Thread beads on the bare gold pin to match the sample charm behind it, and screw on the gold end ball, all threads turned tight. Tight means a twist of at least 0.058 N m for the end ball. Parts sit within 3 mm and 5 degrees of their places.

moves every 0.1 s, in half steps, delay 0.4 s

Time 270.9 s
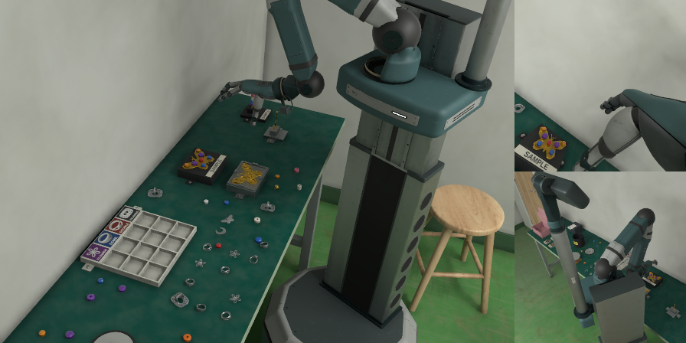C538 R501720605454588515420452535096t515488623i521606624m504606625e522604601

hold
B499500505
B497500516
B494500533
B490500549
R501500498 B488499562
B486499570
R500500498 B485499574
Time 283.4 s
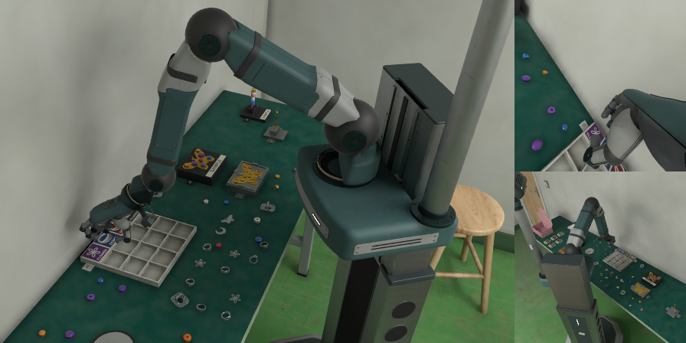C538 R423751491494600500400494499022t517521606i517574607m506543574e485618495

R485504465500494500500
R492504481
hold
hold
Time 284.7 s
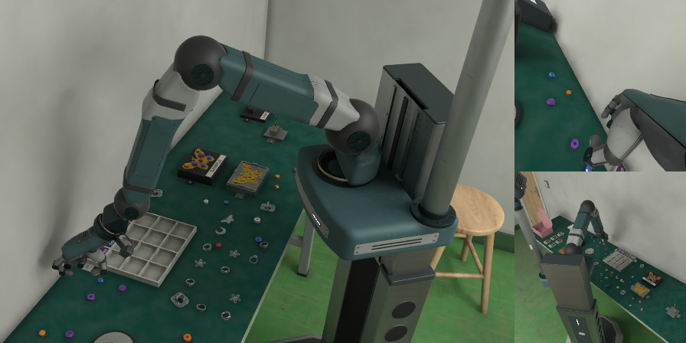C538 R416759474495600499401495488022t517521606i517574607m506543574e481627486

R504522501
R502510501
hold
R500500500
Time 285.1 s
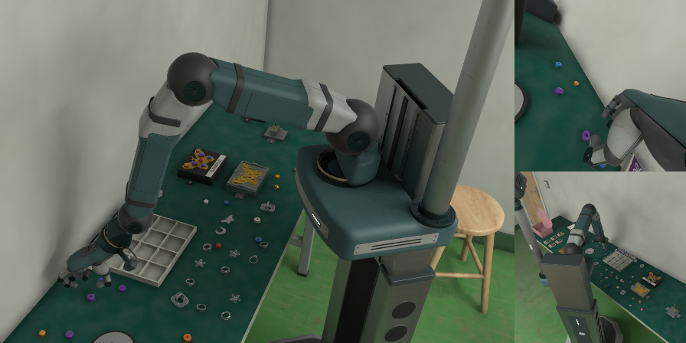C538 R417768474495600499401495488022t517521606i517574607m506543574e478635485

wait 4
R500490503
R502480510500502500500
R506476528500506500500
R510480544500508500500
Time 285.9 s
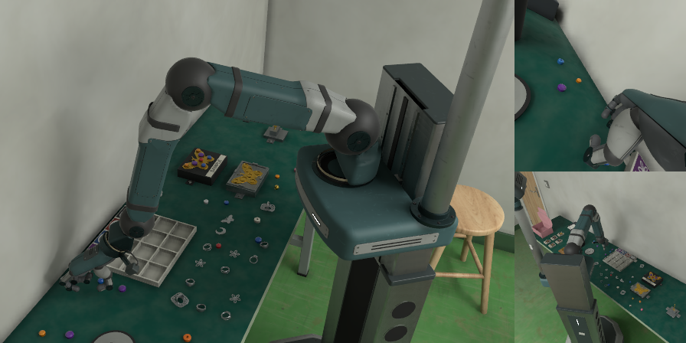C538 R417770474495600499401495488022t517521606i517574607m506543574e478636485

R511486553500510500500
R511490550500510500500
R506494536500508500500
R505498522
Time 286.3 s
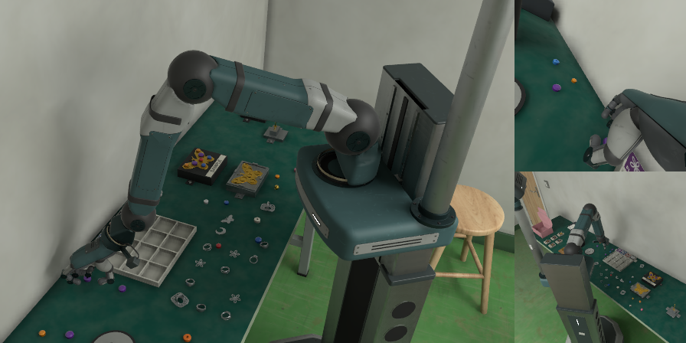C538 R418766479495600500401495491022t517521606i517574607m506543574e479632488

hold
R501500506
hold
hold
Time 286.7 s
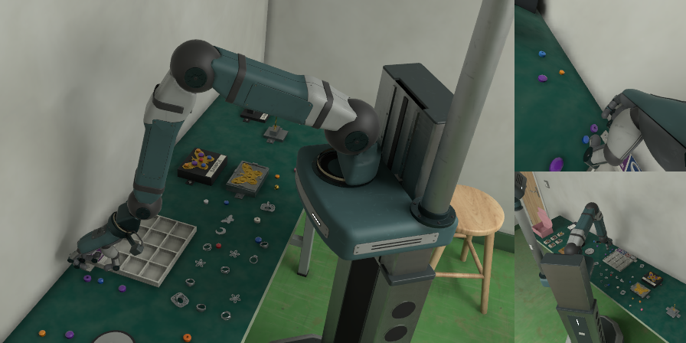C538 R420764486495600500400495496022t517521606i517574607m506543574e480630492

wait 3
R499486502
R499470502500500503500
R492456504501498508500
R483454504504496511500
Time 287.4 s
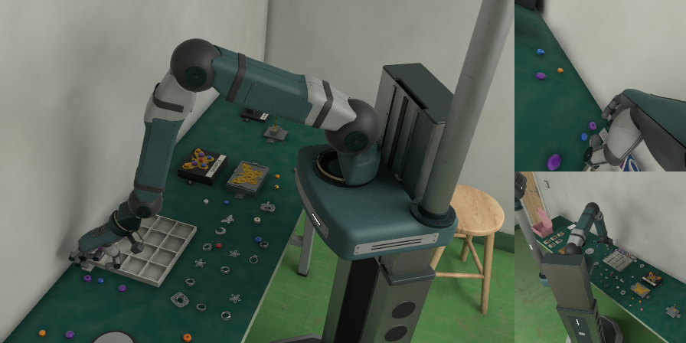C538 R420764487495600500400495496022t517521606i517574607m506543574e480630493

R475468505512488507500
R475494505520480501500
R475522505523476498500
R476542504521478497500
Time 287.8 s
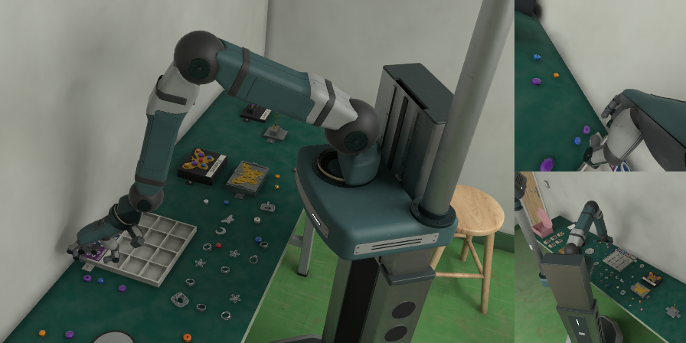C538 R418757488490599501401490495022t517521606i517574607m506543574e482624493

R482556503514484499500
R492558501508492499500
R497548500503496500500
R500532500
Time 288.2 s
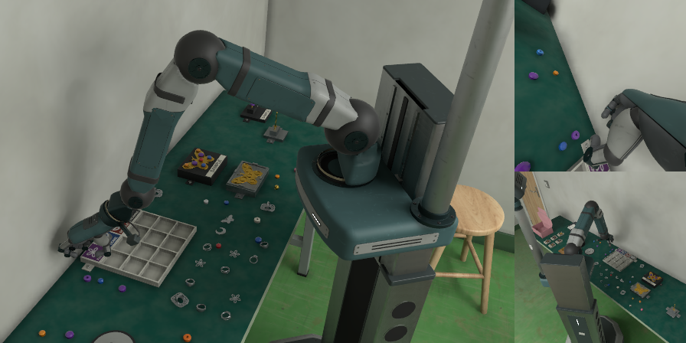C538 R413759489489599513403492479022t517521606i517574607m506543574e480628493

hold
R500504500
hold
hold
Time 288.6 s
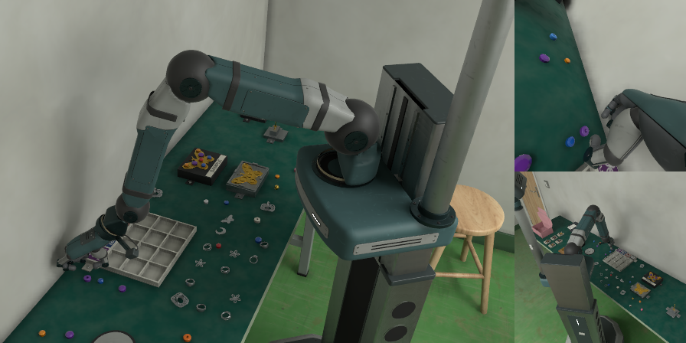C538 R412769490489598517404494474022t517521606i517574607m506543574e477637493

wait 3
R502512501
R503526500
R503532500
R500528500
R500522500
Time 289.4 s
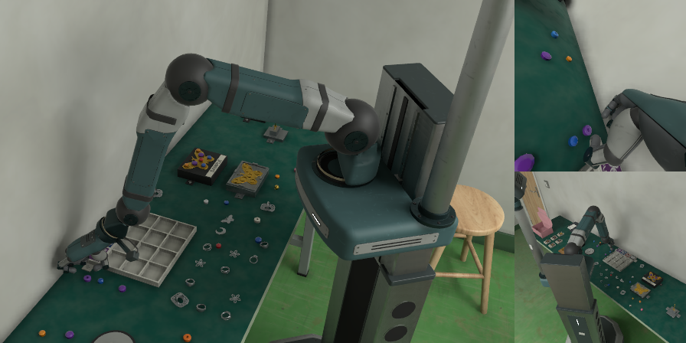C538 R412770490489598517404494474022t517521606i517574607m506543574e477638493

R500514500
hold
hold
Rt500499501
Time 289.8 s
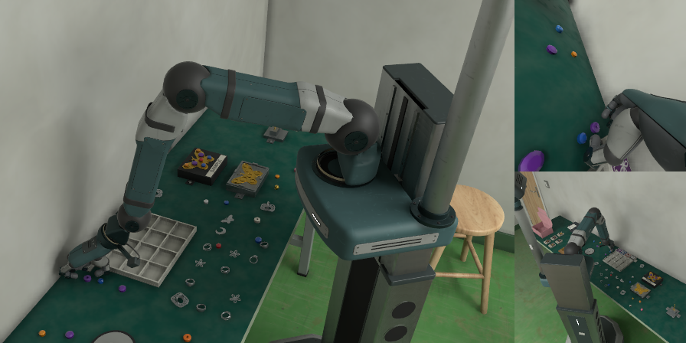C538 R412776490489598517404494474022t517521606i517574607m506543574e475643493

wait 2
Rt501504500i500495500
hold
Rt501504500
Ri500495500
Rt500502501
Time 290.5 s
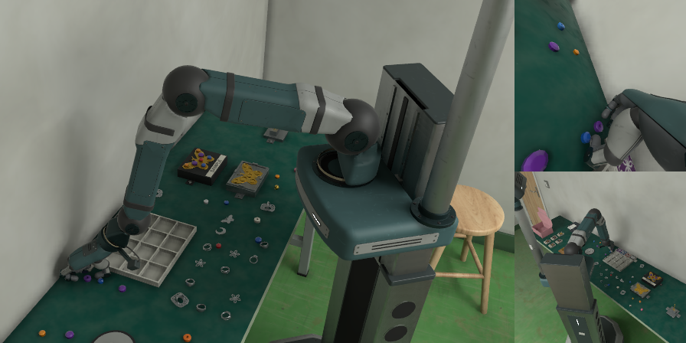C538 R412777489489598517404494474022t516521606i517573607m506543574e475644493

Rt500498501i501495501
Ri501495500
Rt500497500i501495500
Ri500495500
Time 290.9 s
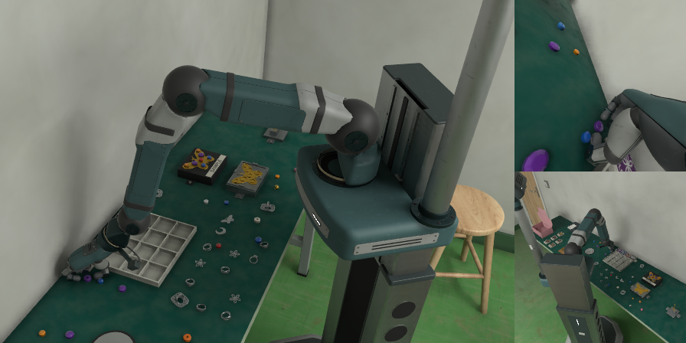C538 R412777490489598517404494474015t517525606i517567607m506543574e475644493

Ri500495500
Ri500495500
Ri501495500
Ri501495500
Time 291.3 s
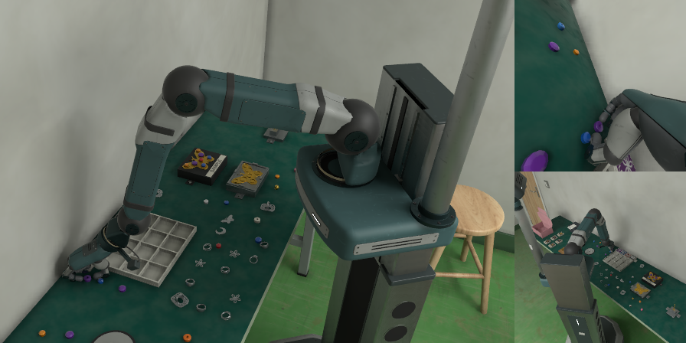C538 R412777489489598517404494474014t517524606i518561608m506543574e475644493

Ri501495500
Rt500500501i500499500
Rm500501499
Rt500501501
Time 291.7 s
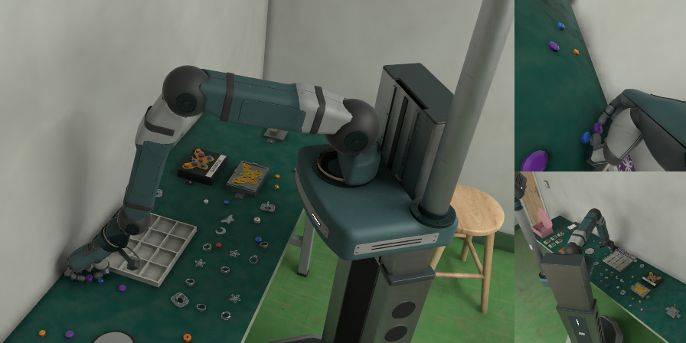C538 R412777490489598516404494474011t517523606i519556608m506543574e475644493

Rt500501500i500500499m500500498
hold
Ri500499500
hold
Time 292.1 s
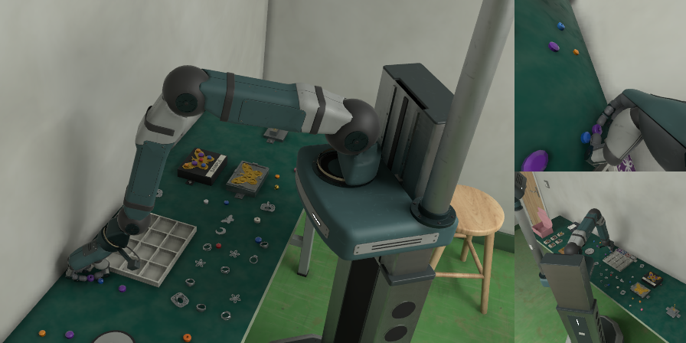C538 R412777490489598516404494474010t517523606i519554608m506544573e475644493

hold
hold
hold
hold
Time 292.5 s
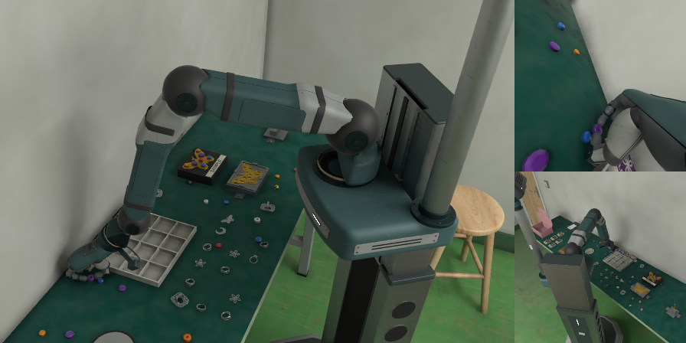C538 R412777490489598517404494474010t517524606i519554608m506543572e475644493

hold
R500486500
R500466503
R504436508500502500500
R512416517500504500500
R526410537497510500500
R543422558497516500500
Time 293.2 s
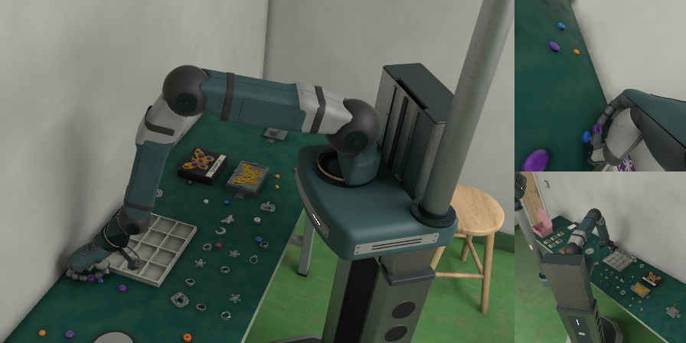C538 R412775489489598517404494474010t517524606i519554608m506543572e476641493

R556448580497520500500
R564472589497522500500
R567488594497526500500
R566494596496526499500
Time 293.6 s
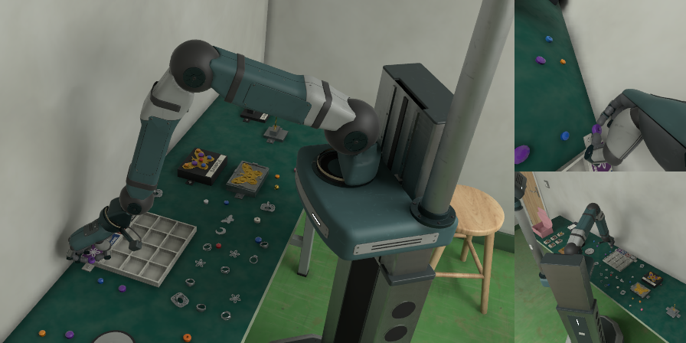C538 R416759495490598516402493479010t517524606i519554608m506543572e482624497

R568496597497528500500
R569498598497530500500
R569498598497530500500
R568496600497530500500
